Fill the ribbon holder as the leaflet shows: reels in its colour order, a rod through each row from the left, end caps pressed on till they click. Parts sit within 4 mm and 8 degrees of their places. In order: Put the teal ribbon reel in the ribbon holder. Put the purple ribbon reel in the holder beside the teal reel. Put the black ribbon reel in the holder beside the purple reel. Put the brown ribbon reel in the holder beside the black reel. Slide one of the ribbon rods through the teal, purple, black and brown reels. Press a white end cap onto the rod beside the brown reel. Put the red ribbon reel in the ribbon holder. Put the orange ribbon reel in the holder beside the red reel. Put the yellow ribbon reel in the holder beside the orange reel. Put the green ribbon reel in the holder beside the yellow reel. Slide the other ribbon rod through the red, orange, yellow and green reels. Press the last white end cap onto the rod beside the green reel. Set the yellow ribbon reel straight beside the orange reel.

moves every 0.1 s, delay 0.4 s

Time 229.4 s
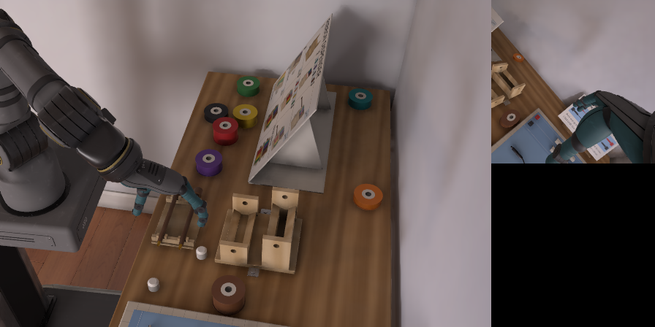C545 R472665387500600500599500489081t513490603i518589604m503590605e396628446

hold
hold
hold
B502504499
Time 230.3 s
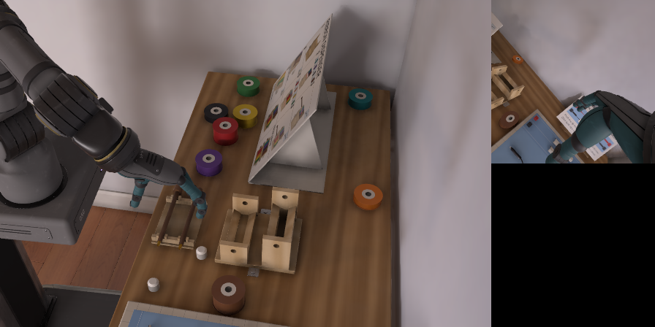C545 R472662387500600500599500489081t513490603i518589604m503590605e396622447

B529554493
B531558492
B533561492
B533561492
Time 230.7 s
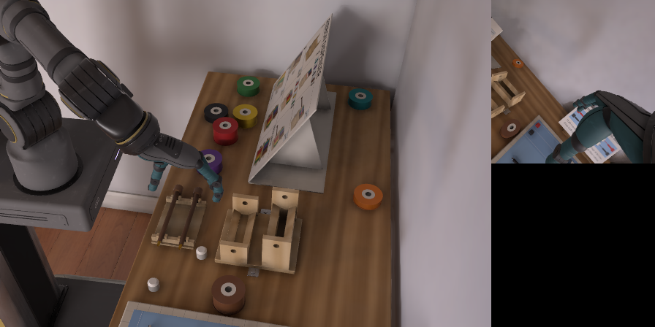C545 R479662397500600500599500488081t513490603i518589604m503590605e404622458

B532560492
B531557492
B528552493
B524545494
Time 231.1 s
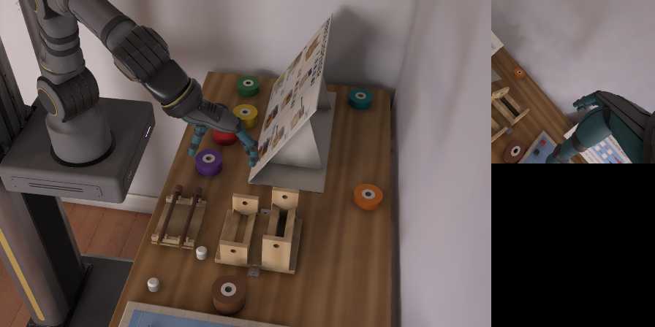C545 R493662417500600500599500486081t513490603i518589604m503590605e419622479

B520537495
B515527496
B509517497
R499500497 B504508499
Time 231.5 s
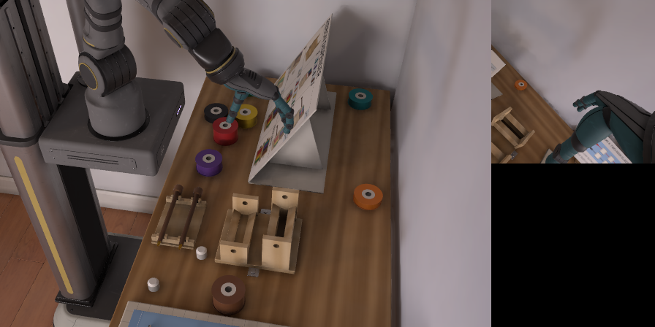C545 R508662437500600500599500483081t513490603i518589604m503590605e435622500

hold
hold
hold
hold
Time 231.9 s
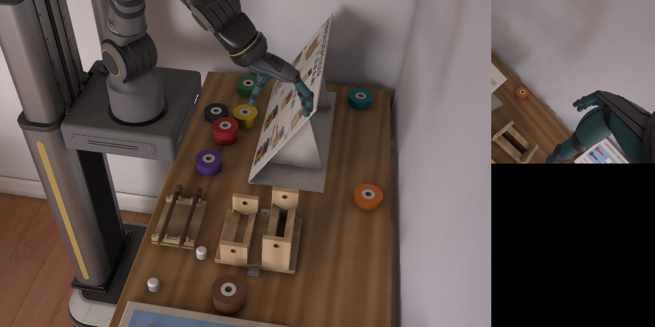C545 R515662446500600500598500482081t513490603i518589604m503590605e443622511

R506504513500500502500t500502501i500498501m500497500
R512509528501500505500t500508501i500492501m500492500
R519514543502500507500t500511501i500489501m500488500
R522517550502500508500t500512500i500488500m500488500
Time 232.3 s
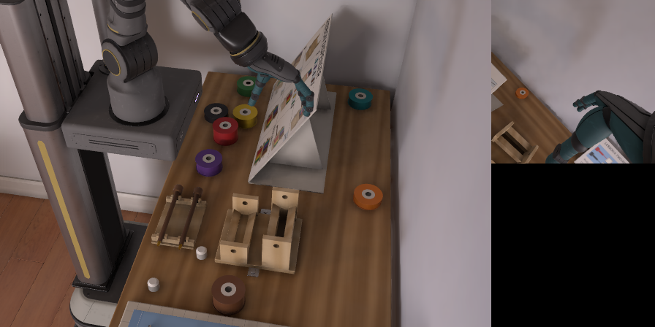C545 R515662446500600500598500482081t513490603i518589604m503590605e444622511

R523518552502500508500t500511500i500489500m500488500
R523518553502500509500t500512500i500489500m500488500
R523518553502500509500t500514500i500489500m500488500
R523518554502500509500t500513500i500489500m500488500
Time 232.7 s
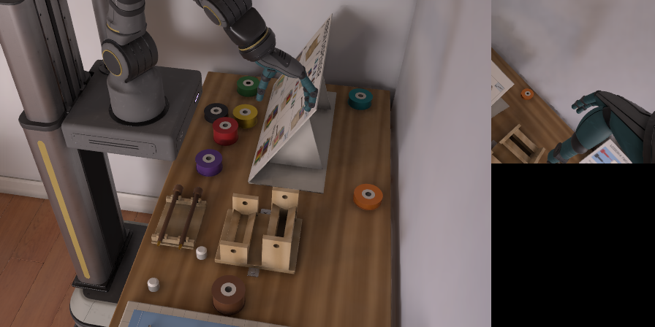C545 R519664455495600501598505482072t513497605i518581606m503582605e443622514

R522518554502500509500t500505500i500497500m500498500
R522518554502500509500t501518496i500488497m500494498
R523519553502500508500t500502500i500497500m500497500
R523519553502500508500t501508498i500493499m500496499
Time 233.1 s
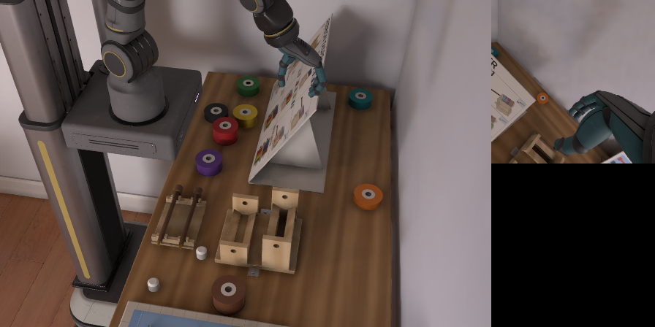C545 R527671474484599503597516482043t513511605i518567606m503567605e443621517

R523519553502501508500t502519493i499486496m500491498
R523518553502501509500t500496501i500502501m500500501
R523518553502500509500m500502501
R523518553502500508500
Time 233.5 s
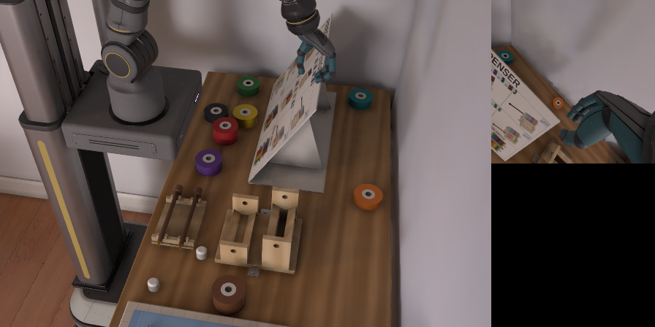C545 R534678495473596505595528482020t513525603i518556604m503559604e447622518

R522518553502500508500
R521518551502500508500
R518515543501500507500
R513512532501500505500
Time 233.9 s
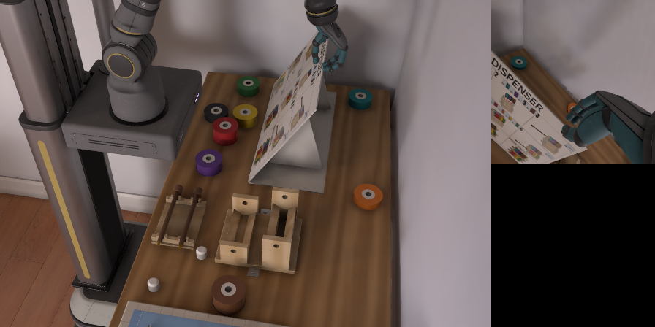C545 R542685515462592507591539482017t513526603i517555605m503557605e458625519

R507506518
hold
hold
hold
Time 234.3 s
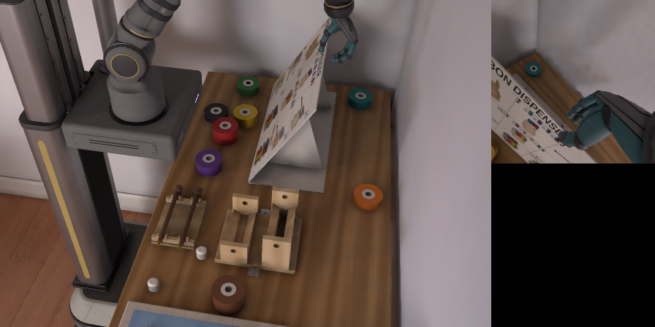C545 R550691534453588509586548483026t513520605i518558606m503559605e471632522

hold
R500500499
hold
R501500498
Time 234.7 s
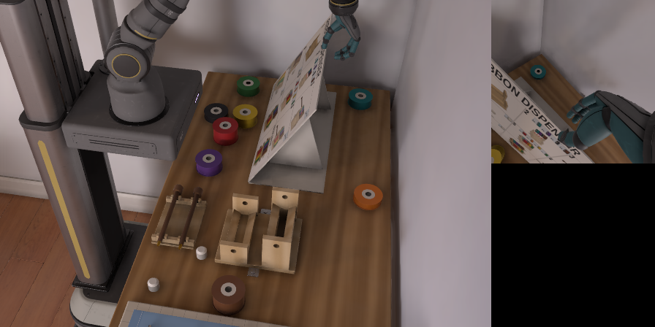C545 R552693539451587510585550483026t513520605i518558606m503559605e474635524

hold
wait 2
R493509502
R487518504
R484524505
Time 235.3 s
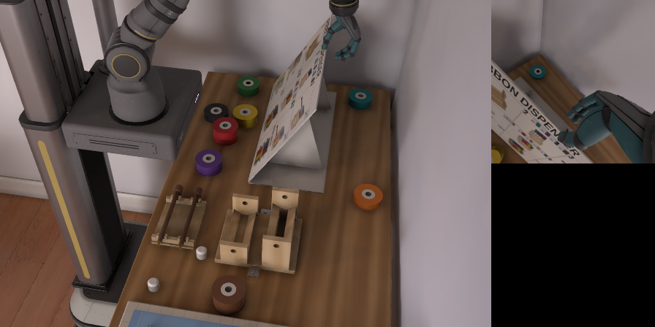C545 R552693538451587510585550483026t513520605i518558606m503559605e475635524

R486522503
R491514502
R496506500
hold
hold
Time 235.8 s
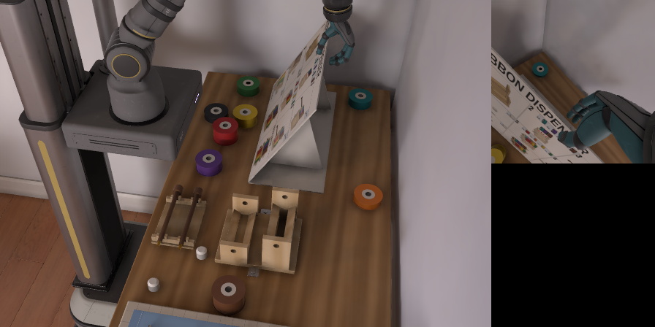C545 R548698539451587509585550483026t513520605i518558606m503559605e472633524

Rt500503500i500495499m500498500
Rt500505500i500493499m500495500
Rt500505500i500494500
Rt500505500i500496500m500495500
Rt500504500i500496500m500495500
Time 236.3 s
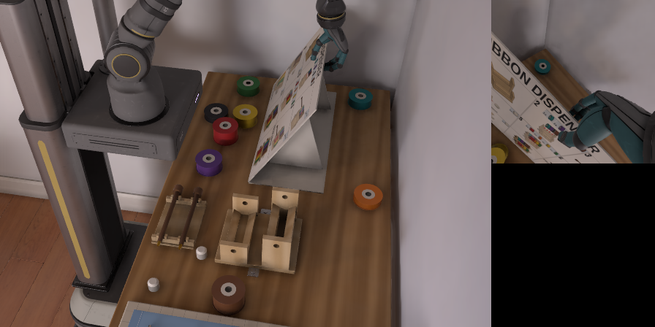C545 R546702540451587510585550483026t513520605i518558606m503559605e471632524

Rt500504500i500495500m500495500
Rt500505500i500495500m500495500
Rt500505500i500495500m500495500
Rt499505500i500494500m500495500
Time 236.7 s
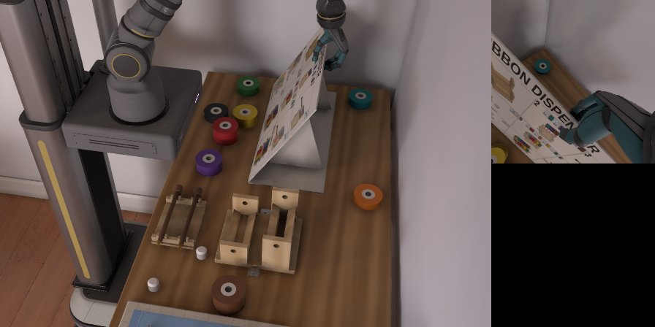C545 R546702540451587510585550483015t513525605i518552605m503554605e471632524

Rt499505500i500499500m500495500
R498499500t500503500i500499499m500499500
R492496501500500497500t502516493i499487494m500495497
R485493502499500494500t504530483i498479489m501490494
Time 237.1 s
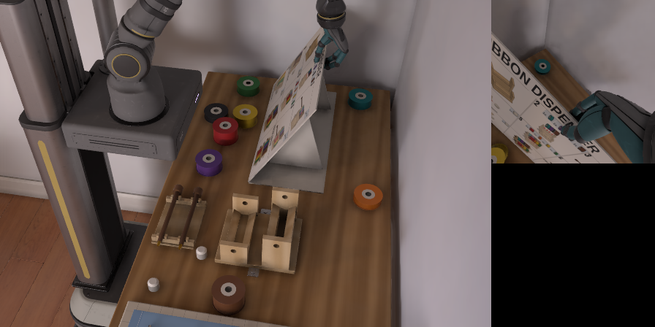C545 R546702540451587510585550483004t513531605i518547606m503547605e471632524

R479490503499500491500t507539472i497473482m501487491
R479487503498500491500m501488493
R483481502499500493500t506538473i497471482m500486492
R490475499499501496500t506538474
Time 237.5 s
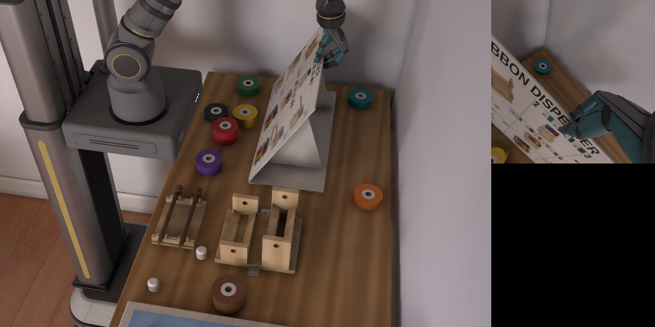C545 R546702540452587510585549483000t513533605i518543606m503545605e469631524

R498476487500503498500
R505481473500505500500
R509489461500508500500
R510495457500509500500
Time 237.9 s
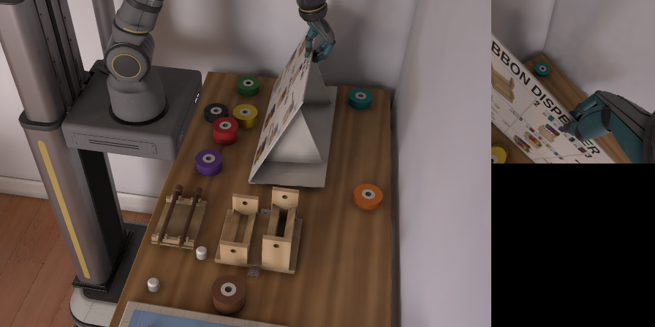C545 R539698541462592508590539483000t513535604i518544606m503544605e458625525

R509499461500508500500
R507500469500506500500
R504499482
R501499491
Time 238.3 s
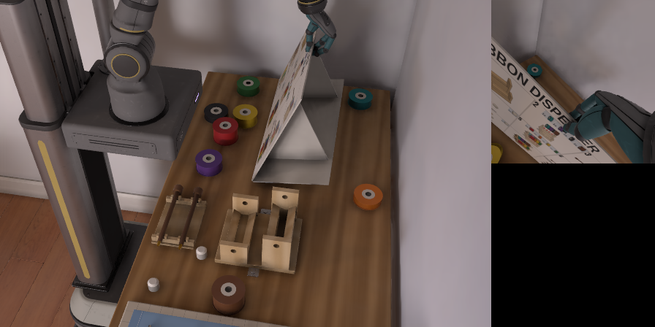C545 R539691534464593510590537477000t513534604i518543606m504544605e455624524

hold
hold
hold
R500509500500501501500
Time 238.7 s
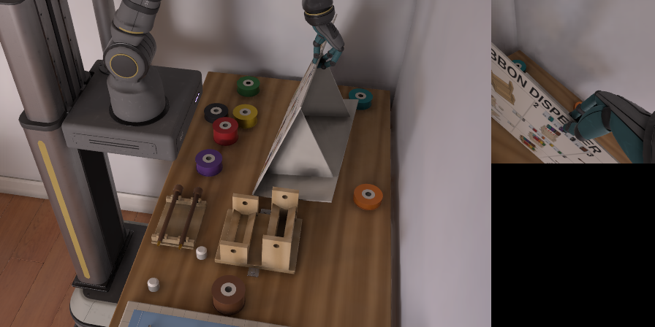C545 R542690522465593513588537470000t513534604i518543606m504544605e457625521

R501518500500502502500
R504523499501503503500
R509520497502502504500
R514516495502501506500
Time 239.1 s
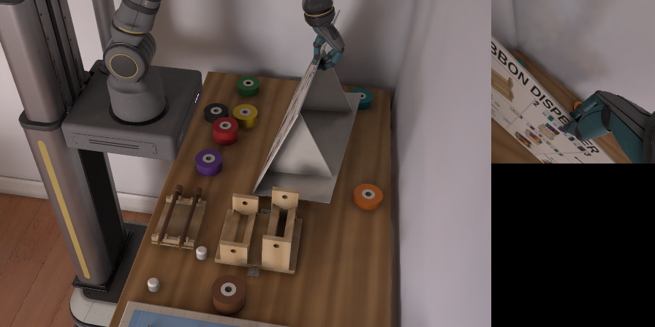C545 R542691522465593513588537470000t513534604i518543606m504544605e457625521

R517512493503500507500
R517510493503500508500
R516508493503500507500
R510505495
